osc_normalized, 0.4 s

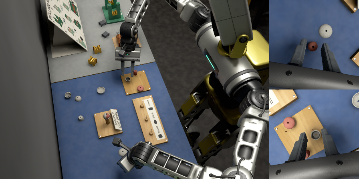R 378 -217 65, 15 40 -90, 94 -35 0, 31. L 499 179 56, 21 -36 -91, -87 -50 0, 31. Base. Camera 587 595 1119, -17 -55 -82, -96 29 0

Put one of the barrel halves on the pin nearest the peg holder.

[0.005, 0.016, -0.167, 0.000, 0.000, 0.000, 0.44, 0.000, 0.000, 0.000, 0.000, 0.000, 0.000, 0.43, 0.000, 0.000, 0.000]
